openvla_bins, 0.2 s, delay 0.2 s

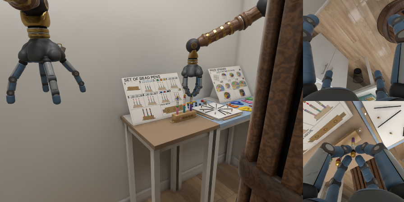R 250 -49 1074, 3 96 29, 63 20 -75, 20, tips 0 -20 179, 20 0 179, 0 20 179, -20 0 179. L -355 -28 604, 3 96 28, 79 -19 59, 195, tips 0 110 179, 110 0 179, 0 -110 179, -110 0 179. Base. Camera 1225, -2 -96 -28

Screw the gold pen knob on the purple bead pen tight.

128 128 128 128 90 116 15 128 133 128 124 128 127 128 124 128 132 128 128 128 128 128 128 128 128 255 128 128 128 128 128 128 128 128 128 128 128 128 128 128 128
